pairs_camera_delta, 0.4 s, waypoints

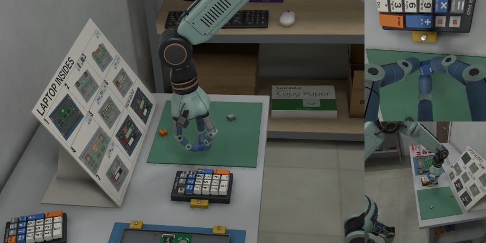R 43 52 1433, 23 84 48, -74 -17 65, 15, tips 0 -16 146, 13 8 146, -14 8 146. Base. Camera 960, -8 -80 -59

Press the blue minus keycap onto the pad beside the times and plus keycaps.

position x=-21 y=+47 z=-27 rotation rx=-0.7 ry=+12.9 rz=+8.1 grip=-15 thumb thumb_x=+0 thumb_y=+2 thumb_z=-1 index index_x=-2 index_y=-2 index_z=-1 middle middle_x=+2 middle_y=-2 middle_z=-1 | base forward=+0 left=+0 turn_left=+0.0
